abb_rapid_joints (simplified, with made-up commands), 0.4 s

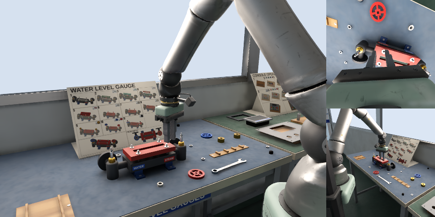R joints 21 27 -25 112 16 44 -25, 394 -310 961, 0 0 -100, 50 86 0, 25. Torso joints 545. Camera 321 472 1262, 12 -96 -24, -99 -12 0
MoveAbsJ [21.2,27.5,-24.6,111.5,16.0,44.2,-24.7], v10, fine, tool0;
g_MoveTo 25.1;
Set_torso [544.8];

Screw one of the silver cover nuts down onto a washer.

MoveAbsJ [31.2,25.4,-26.3,117.2,16.7,41.0,-37.7], v300, fine, tool0;
g_MoveTo 29.6;
